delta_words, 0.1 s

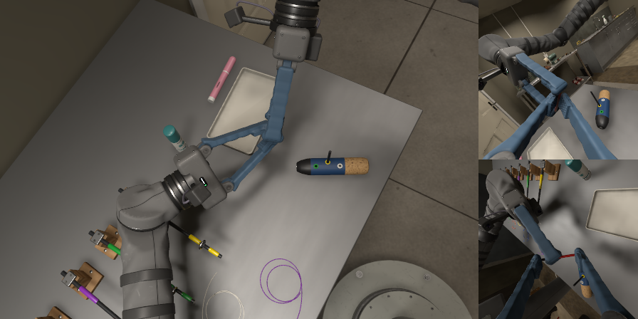R -25 569 274, -24 74 -63, 3 65 76, 67. L -34 573 256, 83 5 55, 37 69 -62, 4. Camera 1579, -14 93 34, 99 15 0

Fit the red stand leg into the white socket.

R right 0 open 17 L right 0 tipaway 0 close 4
